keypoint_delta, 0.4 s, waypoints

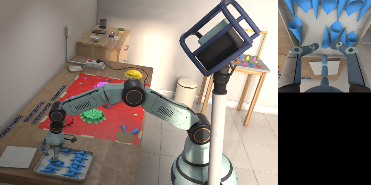R -306 927 1054, -11 99 0, -53 -6 -84, 38, tips 0 -27 147, 23 13 147, -23 14 147. Base. Camera 1722, 6 45 89, 99 -13 0

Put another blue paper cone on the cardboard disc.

R496518515500499495499499507i499500500m500500500 B500500500
